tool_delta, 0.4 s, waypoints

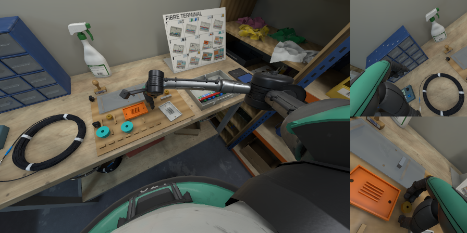R -113 436 384, 0 100 -1, -41 1 91, 36, tips 15 21 124, 23 72 125, 6 72 125, -10 40 66, -21 39 60. L -462 63 133, 1 100 0, 45 0 -89, 96, tips 15 12 123, 21 -106 124, 4 -106 125, -13 -107 122, -28 -104 102. Base. Head -18 52. Camera 1364, 1 82 57, 100 -2 0

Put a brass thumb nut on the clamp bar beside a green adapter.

R500499500500500500486t500509500i500495500m500491500r500500500l500500500 L500500500 B500500500
